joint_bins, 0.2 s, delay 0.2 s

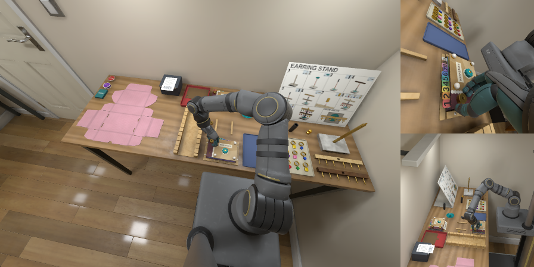R joints 4 61 53 94 -44 92 -162, 357 168 41, 0 0 -100, -67 -75 0, 27, tips 13 19 104, 18 59 105, 4 59 105. Torso joints 553. Base. Head 9 60. Camera 6 170 709, 50 8 -86, 16 -99 0

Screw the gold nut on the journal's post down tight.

128 128 128 128 128 128 128 48 128 130 128 128 127 128 128 126 128 128 128 128 128 128 128
